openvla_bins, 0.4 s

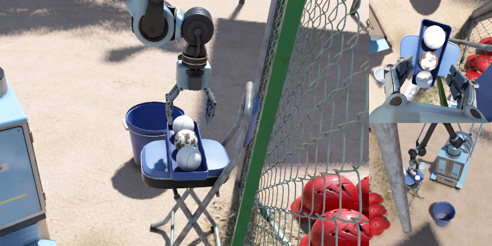R 14 -17 870, -7 84 53, 99 0 12, 96. Camera 1021, 6 -85 -53

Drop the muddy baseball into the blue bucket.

126 132 127 128 128 128 204
